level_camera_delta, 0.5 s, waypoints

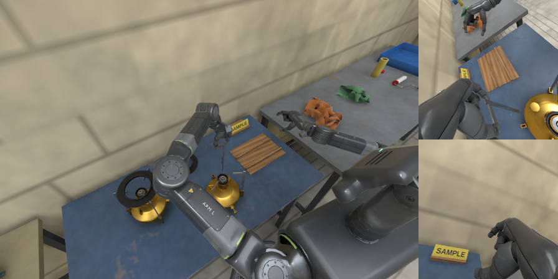R 340 727 773, -55 69 47, -15 -63 76, 46, tips 15 5 124, 15 88 126, 6 44 74, -10 41 66, -22 39 59. L 21 688 597, -18 97 -16, -73 -24 -64, 33, tips 15 -14 124, 15 -79 125, 6 -45 63, -10 -43 56, -22 -42 51. Base. Camera 939, -4 74 67, 100 5 0

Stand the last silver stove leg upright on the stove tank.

R500500500500500500499t500500500i500501500m500500500r500500500l501500499 L459509492496497505485t502473494i503526494m500500500r500500501l500500500 B500500500
